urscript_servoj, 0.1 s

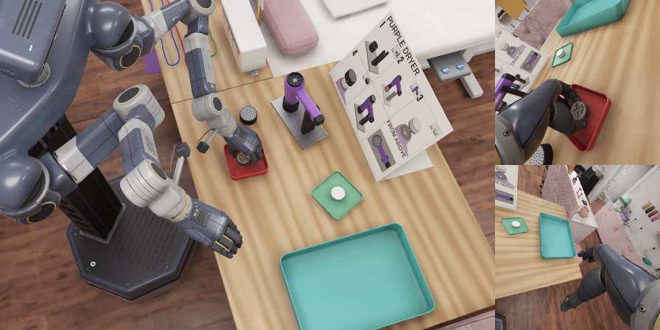R joints -60 94 53 106 -77 -98 -41, 473 -135 391, 0 0 -100, 100 0 0, 96, tips 15 -12 123, 21 106 124, 4 106 125, -13 107 122, -28 104 102. L joints 68 67 -122 115 18 -57 73, 421 202 38, -1 0 -100, -100 3 1, 36, tips 16 -22 124, 21 -73 125, 4 -73 125, -12 -67 122, -28 -70 109. Torso joints 628. Base. Camera 643 -412 1450, -13 39 -91, 94 34 1
servoj([-1.0495, 1.6400, 0.9325, 1.8441, -1.3516, -1.7024, -0.7196]) # right
rq_move(0) # right
set_thumb([0.015, -0.012, 0.123]) # right
set_index([0.021, 0.106, 0.124]) # right
set_middle([0.004, 0.106, 0.125]) # right
set_ring([-0.013, 0.107, 0.122]) # right
set_little([-0.028, 0.104, 0.102]) # right
servoj([1.1852, 1.1719, -2.1324, 1.9990, 0.3134, -0.9983, 1.2704]) # left
rq_move(159) # left
set_thumb([0.016, -0.022, 0.124]) # left
set_index([0.021, -0.073, 0.125]) # left
set_middle([0.004, -0.073, 0.125]) # left
set_ring([-0.012, -0.067, 0.122]) # left
set_little([-0.028, -0.070, 0.109]) # left
set_torso([0.628])
set_base([0.000, 0.000, 0.0000])

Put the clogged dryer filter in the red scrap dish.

servoj([1.1882, 1.1459, -2.1508, 1.9715, 0.2831, -0.9816, 1.2736]) # left
rq_move(198) # left
set_thumb([0.016, -0.029, 0.123]) # left
set_index([0.020, -0.067, 0.125]) # left
set_middle([0.004, -0.070, 0.125]) # left
set_little([-0.027, -0.070, 0.109]) # left
set_base([0.000, 0.000, -0.0001])
